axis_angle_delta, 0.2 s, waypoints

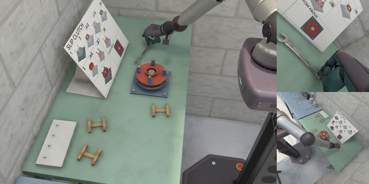R 520 -463 884, 17 -26 -95, 96 -16 22, 0, tips 21 44 81, 17 47 124, 6 45 99, -10 40 66, -22 39 60. Base. Camera 360 815 1875, 12 -68 -73, -99 -17 0

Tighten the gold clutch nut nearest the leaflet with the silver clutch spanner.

position: 0.0 -0.2 0.4; rotation: 0.97 -0.19 -0.12 8.1; thumb: 0.0 0.0 0.0; index: 0.0 0.1 0.0; middle: 0.0 0.0 0.1; ring: 0.0 0.1 0.0; little: 0.0 0.0 0.0
base: 0.0 0.0 0.0
